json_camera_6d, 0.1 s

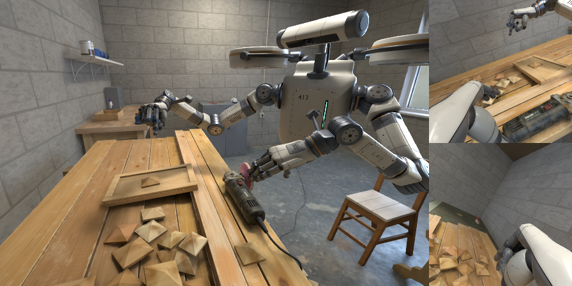R -193 -35 660, 4 93 -36, -18 -35 -92, 0, tips 21 44 80, 17 48 125, 6 43 75, -10 40 66, -22 39 60. L 161 89 595, -25 73 63, 96 12 24, 96, tips 15 12 123, 21 -104 125, 4 -106 126, -12 -107 121, -28 -105 102. Camera 1317, 0 -95 -31
{"right": {"position": [-0.193, -0.035, 0.660], "rotation": [0.984, -0.099, -0.151, -0.177, -0.351, -0.920], "gripper": 0.000, "thumb": [0.021, 0.044, 0.080], "index": [0.017, 0.048, 0.125], "middle": [0.006, 0.043, 0.075], "ring": [-0.010, 0.040, 0.066], "little": [-0.022, 0.039, 0.060]}, "left": {"position": [0.161, 0.089, 0.595], "rotation": [-0.099, -0.668, 0.738, 0.962, 0.125, 0.242], "gripper": 0.096, "thumb": [0.015, 0.012, 0.123], "index": [0.021, -0.104, 0.125], "middle": [0.004, -0.106, 0.126], "ring": [-0.012, -0.107, 0.121], "little": [-0.028, -0.105, 0.102]}}

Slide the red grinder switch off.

{"done": true}
